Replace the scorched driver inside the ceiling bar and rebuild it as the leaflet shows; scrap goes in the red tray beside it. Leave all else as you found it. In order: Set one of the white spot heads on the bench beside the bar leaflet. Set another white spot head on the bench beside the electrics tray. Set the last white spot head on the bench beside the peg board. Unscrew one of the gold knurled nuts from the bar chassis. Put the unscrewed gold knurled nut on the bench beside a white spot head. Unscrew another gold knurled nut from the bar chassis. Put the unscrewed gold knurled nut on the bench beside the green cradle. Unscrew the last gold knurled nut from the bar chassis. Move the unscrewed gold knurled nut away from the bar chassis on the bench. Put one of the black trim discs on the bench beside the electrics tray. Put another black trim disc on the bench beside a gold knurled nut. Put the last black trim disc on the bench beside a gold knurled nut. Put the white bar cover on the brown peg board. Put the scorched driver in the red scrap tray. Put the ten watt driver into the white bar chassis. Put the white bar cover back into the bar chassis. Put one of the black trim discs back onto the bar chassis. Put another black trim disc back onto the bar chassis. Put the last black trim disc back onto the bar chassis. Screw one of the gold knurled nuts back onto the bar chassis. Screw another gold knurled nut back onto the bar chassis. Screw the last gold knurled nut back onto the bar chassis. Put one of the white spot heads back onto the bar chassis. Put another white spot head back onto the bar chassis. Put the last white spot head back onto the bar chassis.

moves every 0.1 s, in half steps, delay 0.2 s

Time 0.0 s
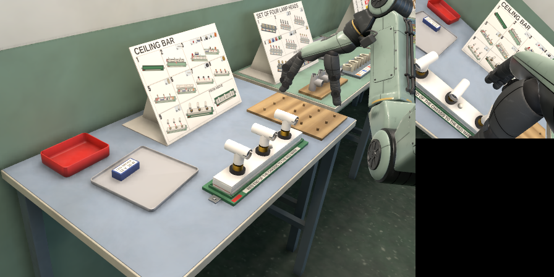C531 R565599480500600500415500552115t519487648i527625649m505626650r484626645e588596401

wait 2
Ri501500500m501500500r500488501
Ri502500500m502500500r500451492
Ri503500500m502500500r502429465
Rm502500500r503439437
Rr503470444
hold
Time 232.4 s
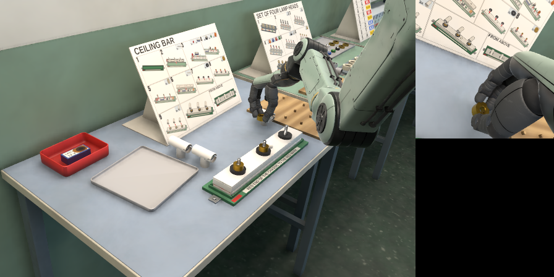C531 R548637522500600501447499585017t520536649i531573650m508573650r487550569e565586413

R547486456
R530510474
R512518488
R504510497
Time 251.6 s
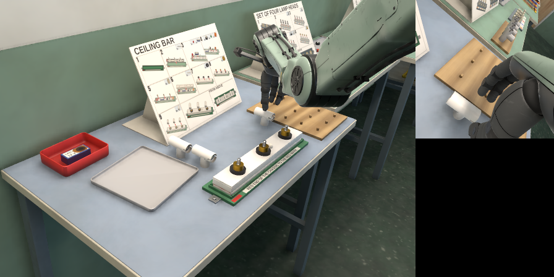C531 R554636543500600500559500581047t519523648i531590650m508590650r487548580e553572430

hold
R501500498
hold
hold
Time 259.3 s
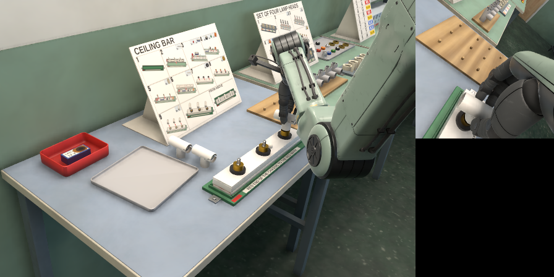C531 R562630509500600500562500579028t519530648i531577650m508578649r487551567e558592399

R489444495t500498500r500499507
R479450488
R459472479r500499504
R440494472r500500502
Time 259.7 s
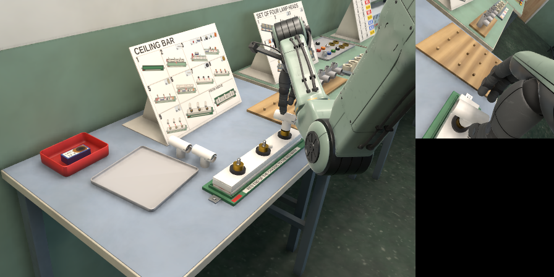C531 R561620508500600501562499579049t519522648i531590650m508590649r487549577e558592401

R425514463
R416526458
R414532458
R414532458
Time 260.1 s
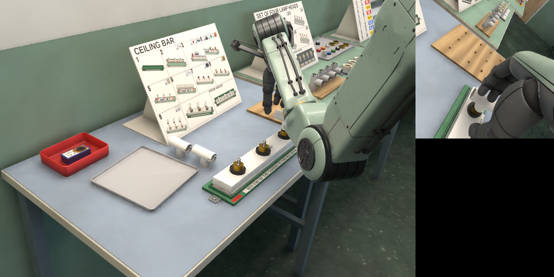C531 R547620501500600500562499579048t519523648i531590650m508590649r487549580e554593397

R414530458
R414532458
R414532458
R414530458
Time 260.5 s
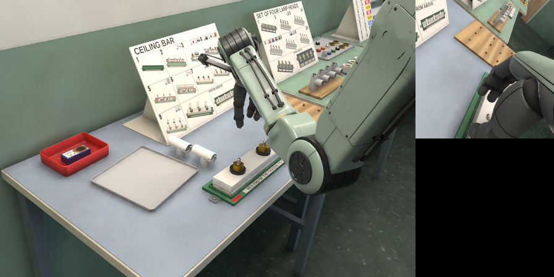C531 R527627491501600501562499578048t519523648i531590650m508590649r487549580e549594391

R419530460
R426530465
R447532476
R472534485
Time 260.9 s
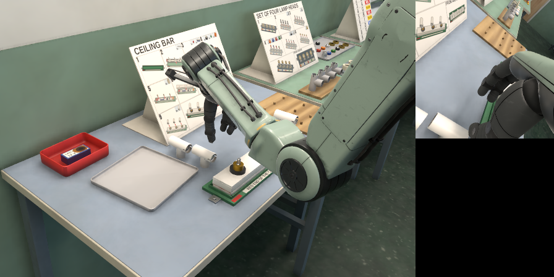C531 R509634482501600501562499578048t519523648i531590650m508590649r487549580e544594388

R488522492
hold
hold
hold
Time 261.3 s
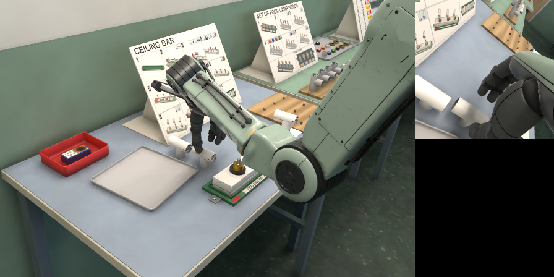C531 R503640479500600500562500579048t519523648i531590650m508590649r487549580e542594387

R502522501t501501500i500498500m500499500
R502542501t501505500i500494500m500496500
R500538500
R500524500t500504500i500494500m500496500
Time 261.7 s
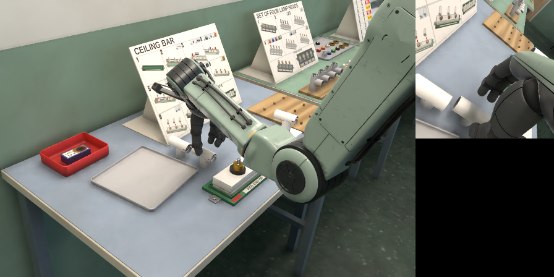C531 R503641479500600500562500579048t519523648i531590650m508590649r487549580e542594387

R500512500t500503500i500494500m500496500
Rt500503500i500494500m500496500
Rt500503500i500494500m500496500
Rt500503500i500494500m500496500
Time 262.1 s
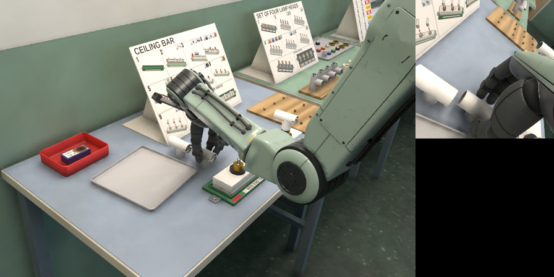C531 R503648479500600500562500579035t520528648i531581650m508584649r487549580e542594386

Rt500504500i500494500m500496500
Ri500494499m500496500
Rt500499500i500499499m500496500
Rm500496500
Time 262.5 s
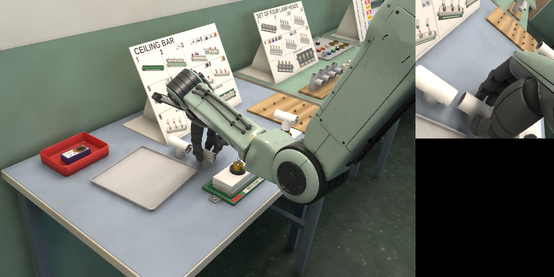C531 R503648479500600500562500579028t520530649i531575650m508580649r487549580e542594386

Ri499500500m500496500
Ri499500500m500496500
Rt500504500m501500500
Rt500509498i500497499m500499499r500500498
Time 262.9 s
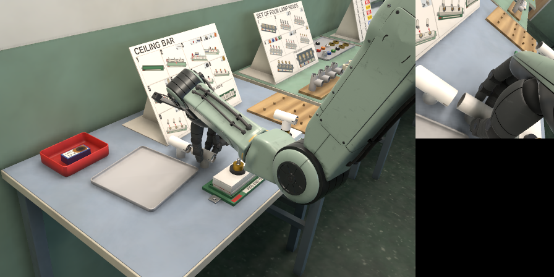C531 R503648479500600500562500579027t520529649i531575650m508575650r487549580e542594386

Rt501514497i499495498m500497498r500500496
Rt501513497i499494498m499494497
Ri499493498m499493497r500500496
Rr500500497
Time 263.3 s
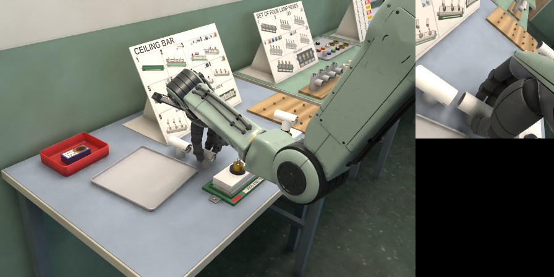C531 R503648479500600500562500579024t520532648i531575650m508576650r487549578e542594386

Rm500494498r500500497
Rr500500497
hold
R500496500r500501497
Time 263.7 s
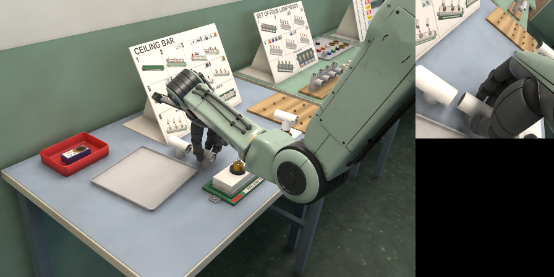C531 R503648479500600500562500579023t520532648i531574650m508575649r487549573e542594386

R506482501
R517466501r500501497
R542456504
R565452508r500501498
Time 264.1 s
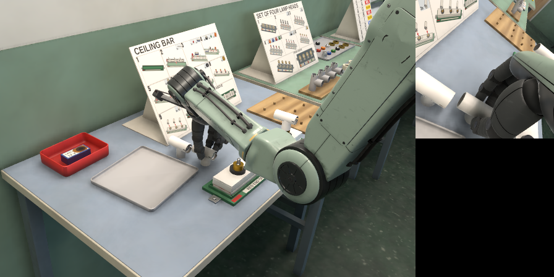C531 R503646479500600500562500579023t520532648i531574650m508575649r487550570e542594386

R578454508
R584454508500502500500
R588456510
R585456511
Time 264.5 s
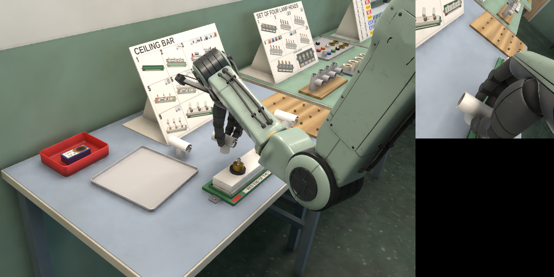C531 R519635481499600500562500579023t520532648i531574650m508575649r487551568e548596384

R579460510
R569468508
R548490505
R530508503
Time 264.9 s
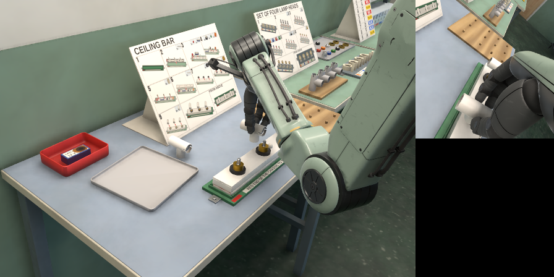C531 R537625484499600500562500578023t520532648i531574649m508574649r487551568e553597383

R513510501
hold
hold
R499502502t501516496i499492498m499493498r500501500
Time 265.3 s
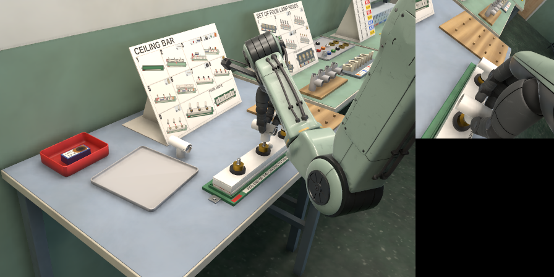C531 R543626484500600500562500578023t520532648i531574649m508574649r487551568e556597382

R500506504t502528492i498487496m499488495r500500501
R502508505500498500500t503536487i497483494m499484493
R501510503t504537486i497483493m499484492
R500514500t504537486i497481493m499482492r499501499
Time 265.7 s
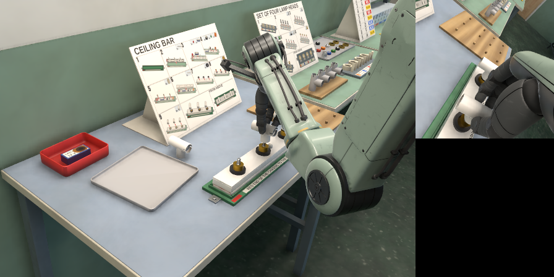C531 R543627485500600500562500578022t520533648i531573650m508574649r487551568e555597382

R500518500
R502518501
R504522502
R504526502
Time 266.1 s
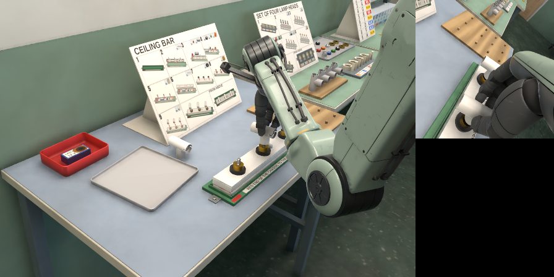C531 R542628485499600500562500579021t519533648i530573650m507573649r486552567e556597382

R502530501
R502526501
R502524501
R502514501
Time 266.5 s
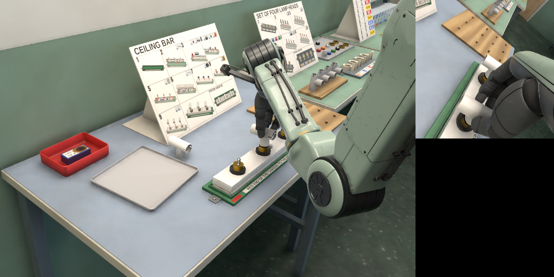C531 R542630485499600501562500579021t519533648i530572650m507573649r486552567e556597381

R502506501
R502502501
R502498501
R502498501501500498500
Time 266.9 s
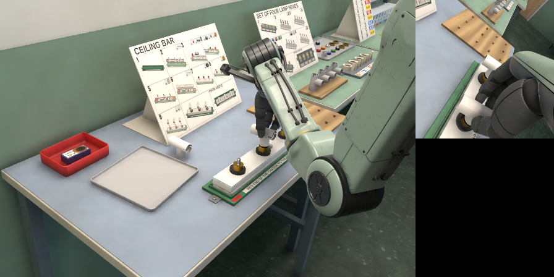C531 R542630485499600500562501579021t519533648i530572650m507573649r486552567e556598381

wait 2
Rt502520494i499491497m500491496
Rt501500500i500499500m500499500
Rt500499500i500501500m500501500
R502500501
Rt500501500i500501500m500501500
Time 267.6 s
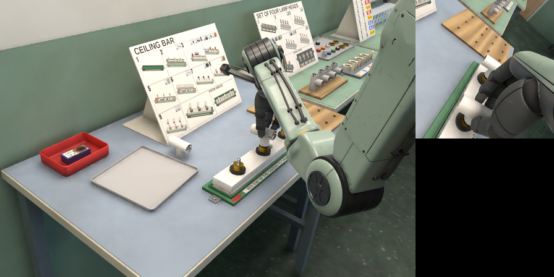C531 R543629485500600500562500579022t519532649i530573650m508573650r486552567e556598381

Rt500500499i500502500m500501500
Rt500497499i500505500m500505500r500500501
R500496500t500494499i500510500m500510500r500498505
R498476499t500491500i500512500m500512500r500499506
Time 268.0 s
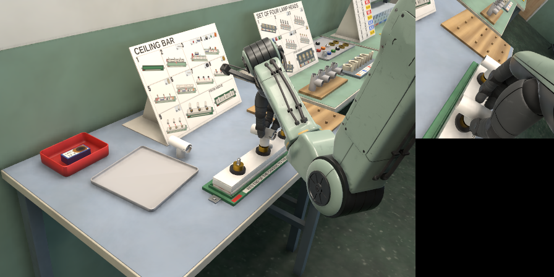C531 R543629485500600500562500579026t520529649i530574650m508575650r486552567e556598381

R493456501t500494500i501511500m500511500r500499506
R477458502t500498501r501499506
R454470505r501499505
R426490507r501498505
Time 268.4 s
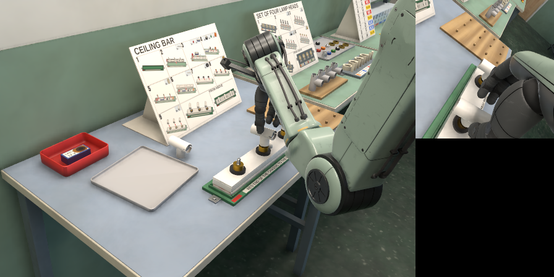C531 R542624485500600500562500579046t519521648i530586650m508587650r486550573e555597383

R404504508t500501500r500499503
R395510508500502500500
R394510510
R396512509
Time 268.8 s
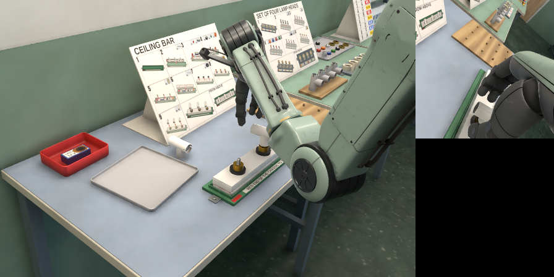C531 R527621486500600500562500579048t519522649i531589650m508590650r487548579e549595389

R396512509499500502500
R401514509
R411522507
R429542505
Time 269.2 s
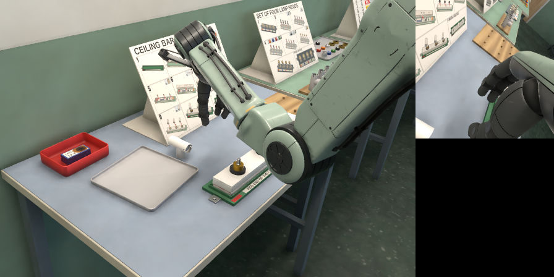C531 R503624488501600500563500578048t519522649i531589650m508590650r487548580e537590396

R452556504
R474560503
R491552500
R498530499
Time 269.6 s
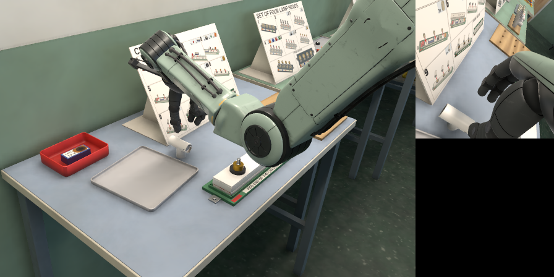C531 R487632490501600500563500578048t519522649i531589650m508590650r487548580e528585400

hold
R502500501
R502500501500502500500
hold
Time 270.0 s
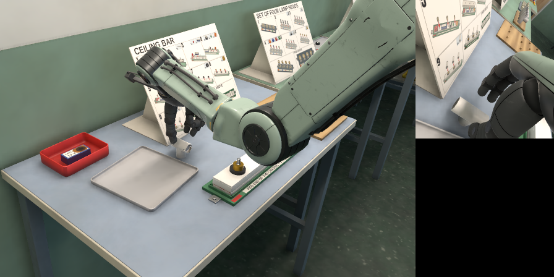C531 R485640489500600500563500578048t519522649i531589650m508590650r487548580e528585399

hold
R500520500t500502500i500499500m500499500
R500540500t500505500i500495500m500495500
R502540501t500505500
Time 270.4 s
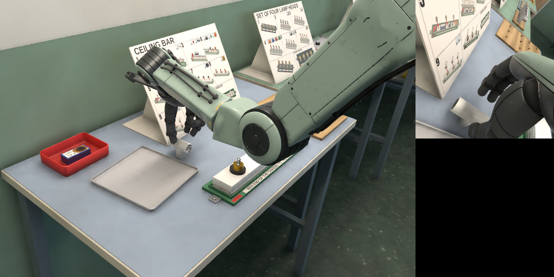C531 R486640490500600500563500577048t519522649i531589650m508590650r487548580e528585400

R502526501t500505500i500495500m500495500
R500512500t500504500i500495500m500495500
Rt500504500i500495500
Rt500504500i500495500m501495500
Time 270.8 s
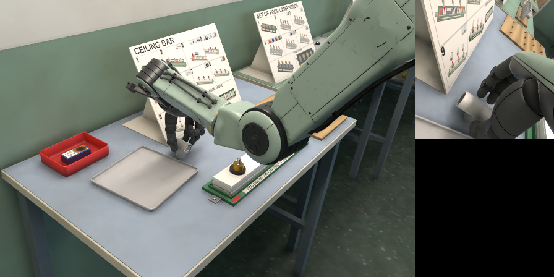C531 R486647490500600500563500577039t519527649i531585650m508585650r487548580e527585400

Rt500505500i500495500m501495500
Rt500505500i500495500m500495500
Rt500505500i500495500m500495500
Rt500502500i500499500m500499500
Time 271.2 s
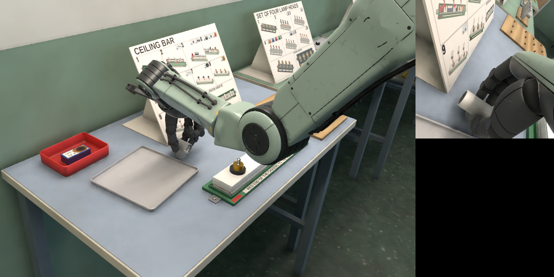C531 R486648490500600500563500577029t520531649i531579650m508580650r487548580e527585400

Rt500507498i499497499m500498499r500500498
Rt501512496i499495498m499496497r500500496
Rt501514496i499494498m499494497
Ri499493498m500493498r500500496
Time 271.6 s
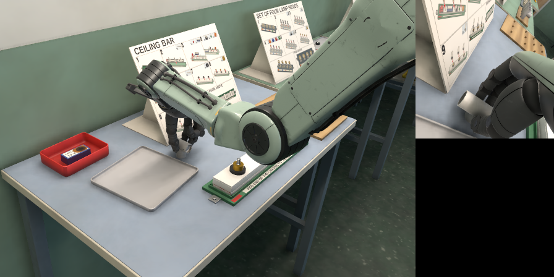C531 R486648490500600500563500577025t519533649i531577650m508577650r487548579e527585400

Rr500500497
R501496498r500500497
R504482495r500501497
R513468491
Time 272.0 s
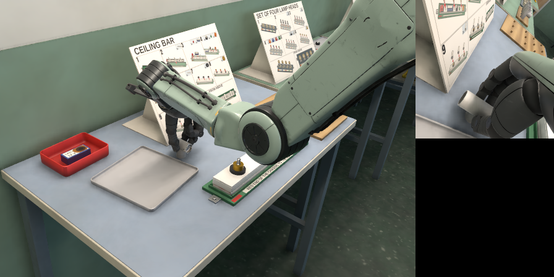C531 R486648490500600500563500577023t519534648i531577650m509577650r487549574e527585400

R531460477r500501497
R547458460
R560460453r500501497
R565462446
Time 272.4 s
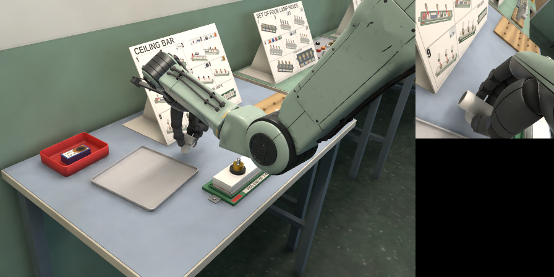C531 R489642487500600500563500577023t519534648i531577650m509577650r487550571e531588396

R567464445
R567464445r500501499
R567464445
R567464445
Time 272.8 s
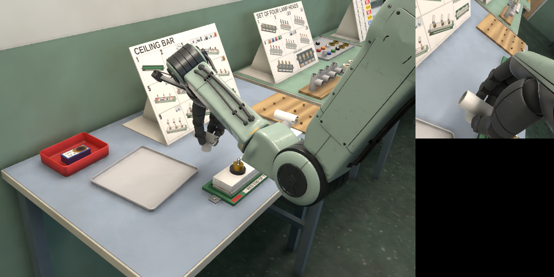C531 R503633476499600500563500578023t519534648i531576650m509577650r487550568e542595385

R560468451
R553478458
R536498470
R518514484
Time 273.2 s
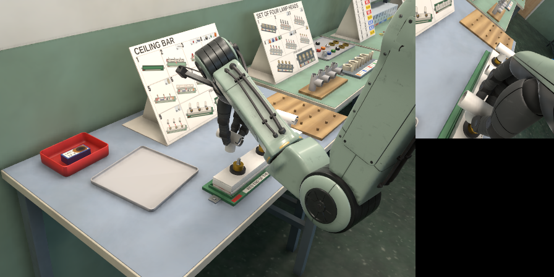C531 R517625464499600500563500578023t519534648i531576650m509577650r487551568e552598375

R507514494
hold
hold
R500498500500498500500
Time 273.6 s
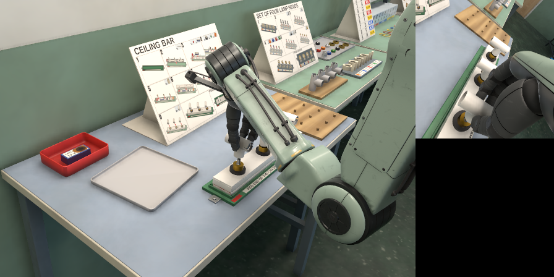C531 R523626460500600500563500577023t519534648i531576650m509577650r487551568e556599370

hold
hold
R500506500t502516496i499491498m499492497
R500512500500498500500t503528491i498486496m499486494r500500501
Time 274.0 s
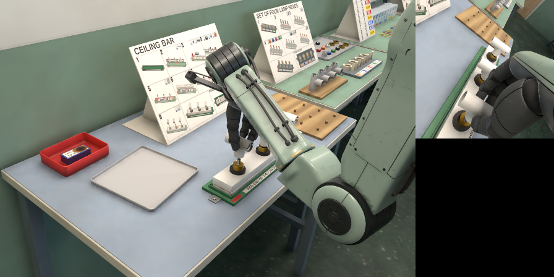C531 R523626460500600500563500578023t519534648i531576650m509577650r487551568e556599370

R500514500t504536486i497482494m498482492
R500512500t504537486i497482493
R500514500i498481493m499482492r500500499
R500516500
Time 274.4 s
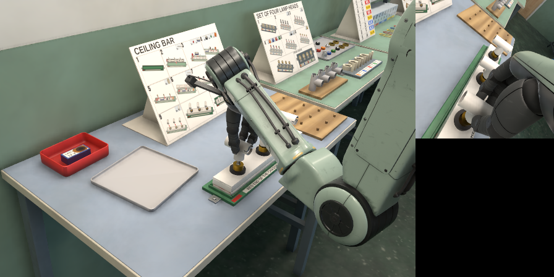C531 R523628460500600500562500579022t519535648i530576650m508576650r487551568e557599369

R501516498
R501518498
R500522500
R498522499
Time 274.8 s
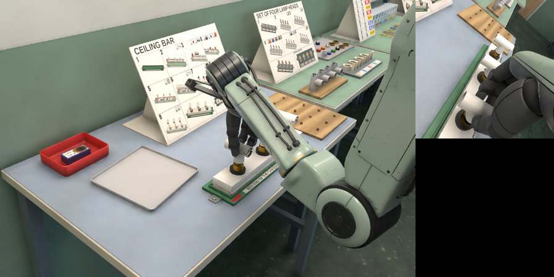C531 R523630460500600500562500579021t519535649i531575650m509576649r487551567e557599368

R498518499
hold
R501508498
R501502498
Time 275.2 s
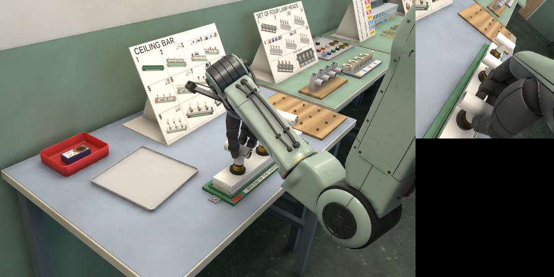C531 R523631460500600500562500578021t519535649i531575650m509576649r487551567e557599368

R498496499t505538485
R498492499
hold
hold
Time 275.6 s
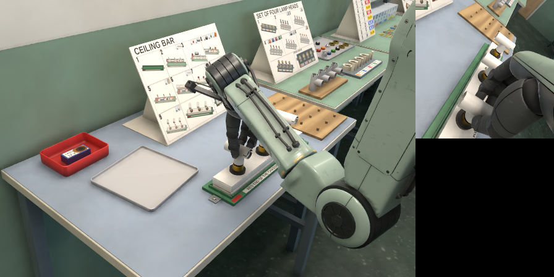C531 R523631460500600500562500579022t519535649i532575650m509576649r487551567e557600368

R500494500
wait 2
Rt504529490i497486495m499487494
Rt501510498i499495499m500495499
R501498498t500499500i500501500m500501500
hold
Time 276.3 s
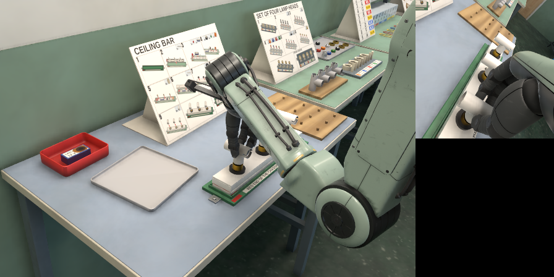C531 R523630460500600500562500579022t519535649i531575650m509576649r487551567e557600368

R500498500i500501500
R500500500t500500499i500501500m500501500
Rt500498500i500503500m500503500
R500498500t500495500i500506500m500507500r500499503
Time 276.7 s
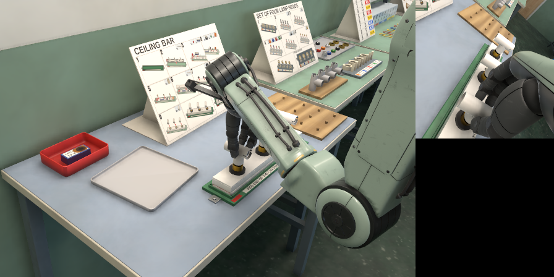C531 R523630460500600500562500579026t519532649i531577650m509578650r487551567e557599368

R500482500t500491500i500509500m500509500r500498507
R501460498500498500500t500491500i500511500m500511500r500498509
R504444491500492500500t500490500i499512500m499511500r500498508
R507436481500488500500t500491500i499512500m499511500r500499505
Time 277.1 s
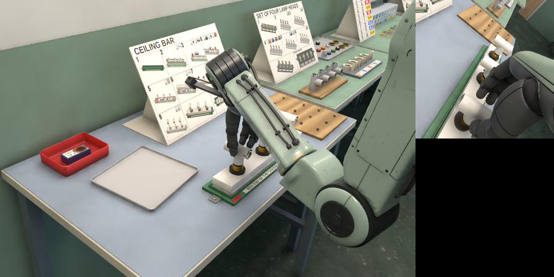C531 R523627460500600500562500579040t519525649i531584650m509585650r487550572e557599369

R513438468500484500500t500490500i500511500m500511500r500500503
R517444459498484499500t500489500i500511500m500511500
R516456461498488499500t500491500i500508500m500508500r500500501
R511468472500490500500
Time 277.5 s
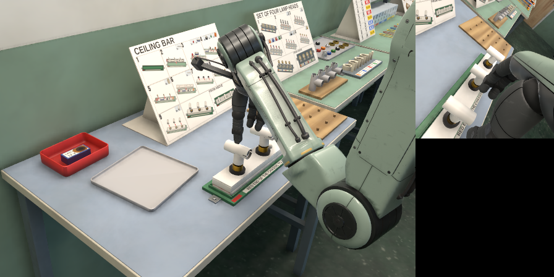C531 R525614455500600501553500585066t519514649i531599650m508599650r487548579e558600368

R505484485
R502496496498498499500
hold
hold
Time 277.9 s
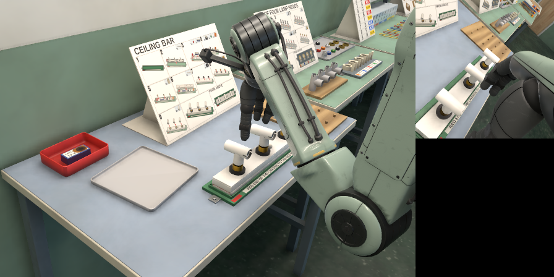C531 R527608449500600501548500587079t519507649i531605650m508605650r487548579e560600365

hold
hold
hold
hold
